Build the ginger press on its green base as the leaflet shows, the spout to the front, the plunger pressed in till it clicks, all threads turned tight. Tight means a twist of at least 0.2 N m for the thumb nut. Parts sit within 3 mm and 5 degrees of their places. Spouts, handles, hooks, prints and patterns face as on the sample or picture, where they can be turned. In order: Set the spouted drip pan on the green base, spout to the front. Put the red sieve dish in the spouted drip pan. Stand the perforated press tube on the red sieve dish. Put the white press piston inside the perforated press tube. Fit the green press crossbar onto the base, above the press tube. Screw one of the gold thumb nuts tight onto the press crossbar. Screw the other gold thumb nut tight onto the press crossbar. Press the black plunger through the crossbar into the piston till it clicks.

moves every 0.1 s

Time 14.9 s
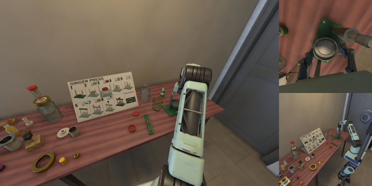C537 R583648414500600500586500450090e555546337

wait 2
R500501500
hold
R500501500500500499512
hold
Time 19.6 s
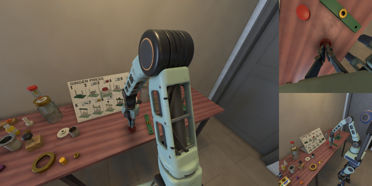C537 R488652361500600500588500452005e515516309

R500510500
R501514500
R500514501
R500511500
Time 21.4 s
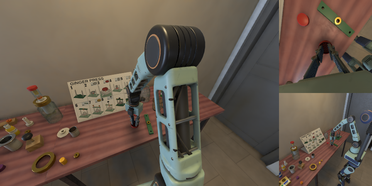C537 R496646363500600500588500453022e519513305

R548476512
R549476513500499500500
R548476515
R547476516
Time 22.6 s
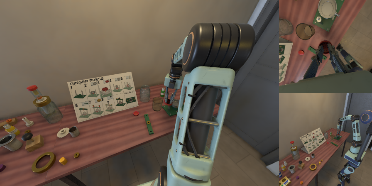C537 R555614386500600500589500455022e538514305

R541482525
R538487525
R533493524
R528499523
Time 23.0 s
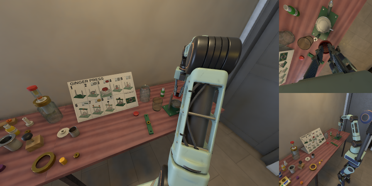C537 R572608396500600500589500455022e545520315

R522507523e517520521
R517514523500499500500e515521521
R513524523e511523522
R509534523
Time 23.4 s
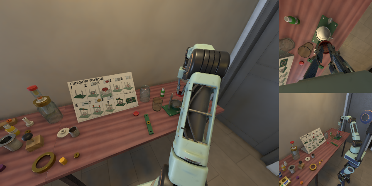C537 R580614406499600499590500456022e551530325

R507544520
R505547516
R503543510
R502536505
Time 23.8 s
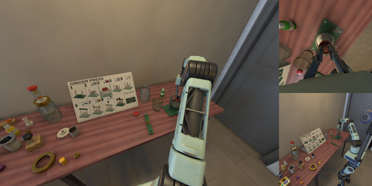C537 R582633413500600499590500456022e554541333

R501524502
R500515500
R500506500
R500502500
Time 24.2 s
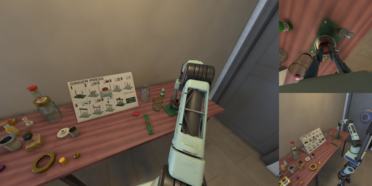C537 R583640414500600499590500456022e555544335

hold
hold
hold
R500502501
R500504501
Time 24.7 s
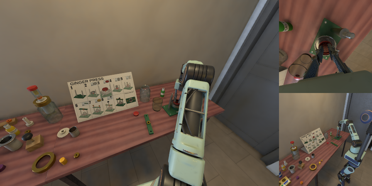C537 R583640414500600500590500456022e555544335

R500506501
R499506500
R499505500
R500505500
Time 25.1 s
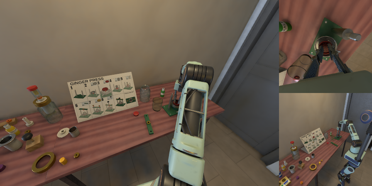C537 R582643414500600500590500456022e555545336

R500506500
R500506499
R500505500
R500504500
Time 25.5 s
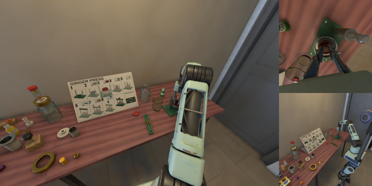C537 R582645414500600500590500456022e555545336

R500503500
hold
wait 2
R500501500500500500490
R500500500500500500490
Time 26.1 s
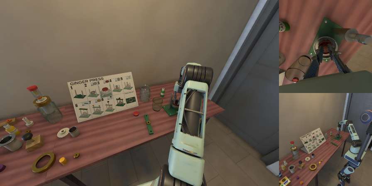C537 R582646414500600500590500456022e555546336

R500500500500500500490
R500500500500500500494
hold
hold
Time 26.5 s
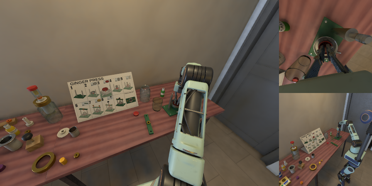C537 R582646414500600500590500456009e555545336

hold
hold
R500493500
R500484501
R495475502
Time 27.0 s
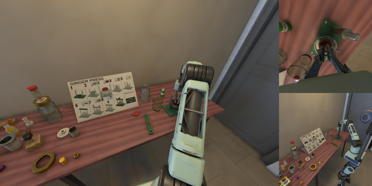C537 R582641414500600500590500456009e555544336

R488472505
R476474511
R465479516500500500540
R461485516500500500540
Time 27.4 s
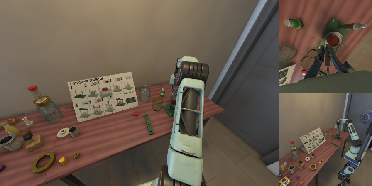C537 R571631419500600500590500456015e549542336

R463488514500500500540
R465491508500500500540
R463492503500500500536
R459493497
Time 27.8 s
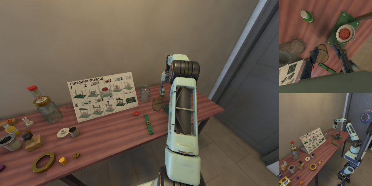C537 R555627422500600500590500456068e542541337

R455493493
R451495489
R449496486
R447496482
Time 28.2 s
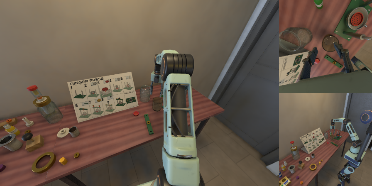C537 R533625417501600500590500456069e532534332

R448497481
R450498480
R450499479
R450499478
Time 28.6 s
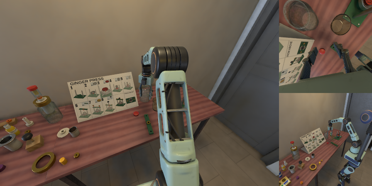C537 R511624408501600500590500456069e523527326

R451499477
R450499476
R450500476500501501500
R451500476e487495489
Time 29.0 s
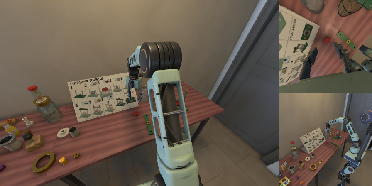C537 R490624398500600501589500455069e515523319

R451500476
R451500476
R451501476
R450502476
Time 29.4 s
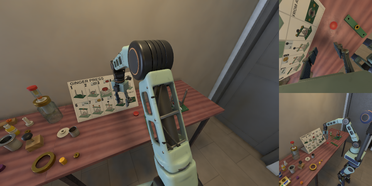C537 R468624387500600501589500455069e508521315

R451502476
R451502476
R450503476
R450504477
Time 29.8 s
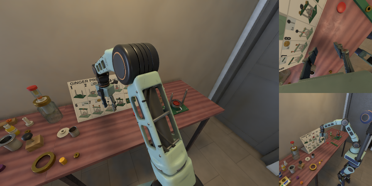C537 R447625377500600500589500455069e499523313

R450504477
R451504477
R451505477
R451507478
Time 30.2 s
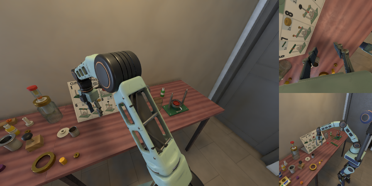C537 R428627368500600500589500455069e488527311

R450508478
R450510478
R452510478500501500500
R452510479
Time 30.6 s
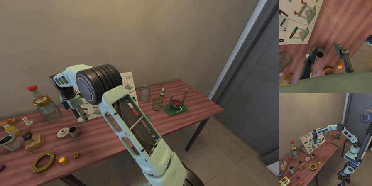C537 R404631357501600500589499454069e475536310

R453511479500500501500
R462514483
R472515488
R485514494
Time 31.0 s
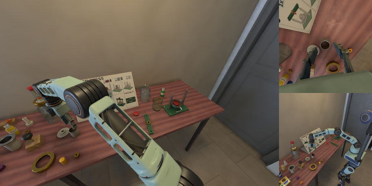C537 R389637351501600500589499455069e464547309

R495512498
hold
R500502501
hold
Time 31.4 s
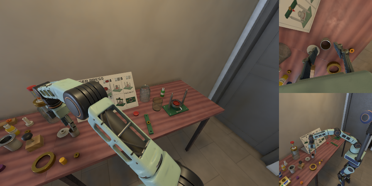C537 R389639351500600500589500455069e463548309

R500500500
R500501500
R500508500
R501516500
R501522500
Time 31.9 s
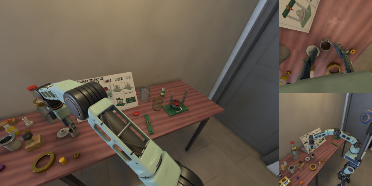C537 R389642351500600500589500455069e463549309

R501524500
R500519500
R500512500
R500505500
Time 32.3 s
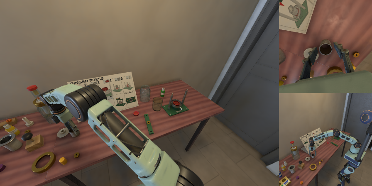C537 R389650351500600500589500455069e462552310

hold
hold
R500500500500500500474
hold
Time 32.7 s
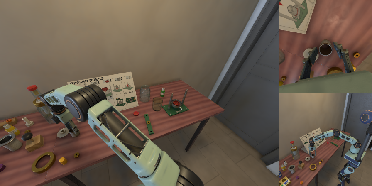C537 R389651351500600500589500455064e461552310

hold
hold
hold
hold
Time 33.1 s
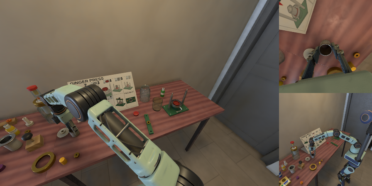C537 R389651351500600500589500455048e461552310

R500499500500500500493
R500499500500500500504
hold
R500500500
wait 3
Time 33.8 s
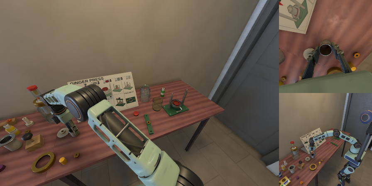C537 R389651351500600500589500455048e461552310

R500493500
R501485500
R507477503
R517474506
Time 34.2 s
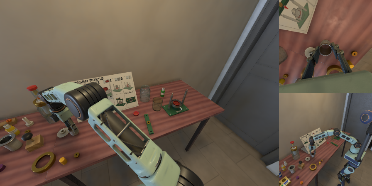C537 R390646351500600500589500455048e463549310

R530476510e524472504
R540482513
R546485517500500501500
R548484517
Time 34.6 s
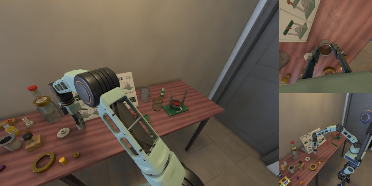C537 R403638356499600500589501455048e475536311

R549483517
R548484517500500500500
R549485516
R550485516501500500500
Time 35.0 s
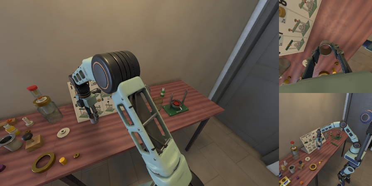C537 R427630364497600501589503455048e489525310

R550485516501500501500
R549485516
R549485516500500500500
R550486515500499500500
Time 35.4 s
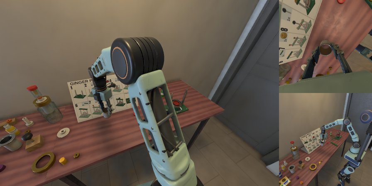C537 R448624371496600502589505455048e502518307

R550486515
R550485515500500501500
R549486514
R550486514501500500500
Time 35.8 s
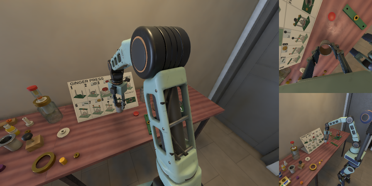C537 R470618377494600502589506455048e512514304

R550486514501500500500
R550486514
R550487514500500501500
R550486514
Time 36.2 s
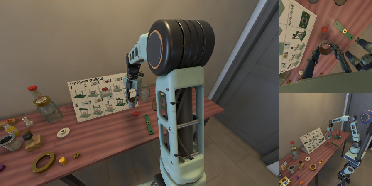C537 R492612383493600503589508456048e519512301

R550486514501500501500
R550487514
R550488514
R550488515500500500500
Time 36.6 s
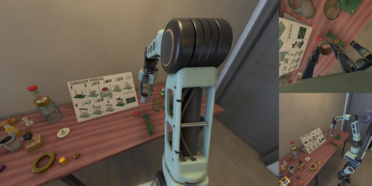C537 R514606389491600504589510456048e525512302

R549488515500500501500
R549488514501500501500
R550488514
R551489515501500501500
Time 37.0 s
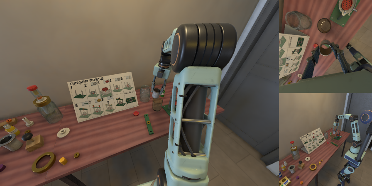C537 R535601395490599505589511456048e532514307

R551490517
R550491517
R548492517501500500500
R546493516501500501500
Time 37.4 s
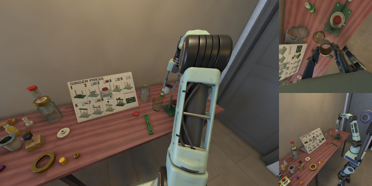C537 R557597403488599505589513456048e540519315

R540497515
R534501513
R527506511
R524511510
